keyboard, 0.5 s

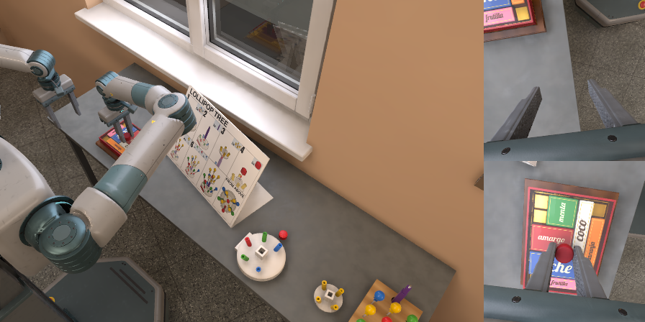R -427 1149 991, 0 100 0, -65 0 -76, 28. L -653 1111 1047, 0 100 0, -65 0 -76, 79. Base. Camera 1208, 1 80 61, 100 -1 0

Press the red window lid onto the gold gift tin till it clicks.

R> a1 r1 s1 x13
